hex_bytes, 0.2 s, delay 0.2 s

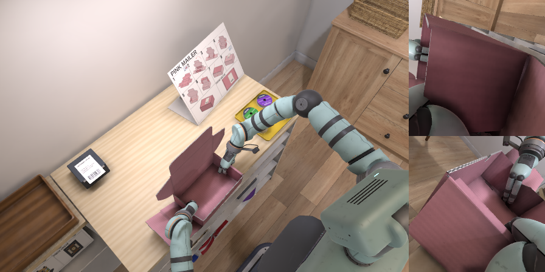R 76 1109 536, 0 100 0, -68 0 -73, 4, tips 13 30 103, 17 46 104, 4 47 103. L -92 1112 369, -37 87 33, -67 0 -74, 0, tips 13 -34 103, 17 -44 105, 4 -44 104. Base. Camera 1131, -1 84 54, 100 2 0

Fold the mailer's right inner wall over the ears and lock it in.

80C7FE837800800800FFF7F58057F6800800800801821816800800800800800800FF7800800800800800800800800800800800800
